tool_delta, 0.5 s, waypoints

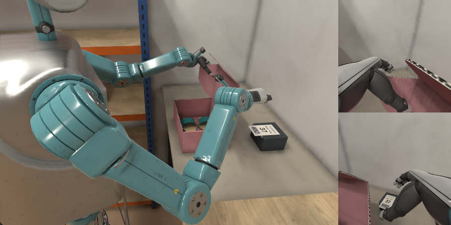R 280 378 685, 8 68 73, 97 -23 10, 80, tips 15 -1 124, 21 94 125, 4 94 125. L 209 398 1072, 76 64 9, 2 12 -99, 96, tips 15 12 123, 22 -106 124, 4 -107 125. Base. Camera 664, 0 52 85, 100 0 0

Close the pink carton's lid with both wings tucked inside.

R535465539518506482499t500500500i500500500m500500500 L488553487511500480500t500500500i499500500m499499500 B500500500
